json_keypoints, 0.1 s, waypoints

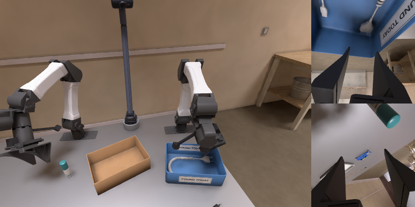R 322 -334 121, 56 16 -81, 20 93 32, 75. L 309 336 109, -9 49 -87, -99 1 11, 47. Camera 759 93 644, -84 6 -54, 8 100 -1
{"right": {"points": [253.9, -353.3, 217.8, 312.2, -377.7, 105.3, 330.8, -289.7, 136.0]}, "left": {"points": [320.1, 277.4, 213.3, 276.1, 336.6, 112.9, 342.6, 335.6, 105.5]}}

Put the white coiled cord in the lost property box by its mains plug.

{"left": {"points": [320.3, 279.7, 211.4, 276.2, 338.1, 110.5, 342.8, 337.5, 103.3]}}
